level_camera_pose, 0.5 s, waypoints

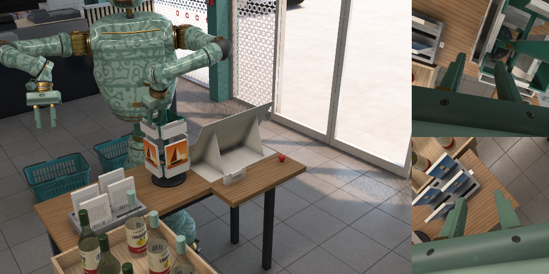R -603 627 1356, 6 88 -47, -99 0 -12, 40. L -226 682 1497, -20 96 21, 70 -1 71, 42. Base. Camera 1772, -2 46 89, 100 3 0
R349657589506588453401500488040 L443670624480596521570499571042 B500500500

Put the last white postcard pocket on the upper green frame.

L471682612472595512527496596044
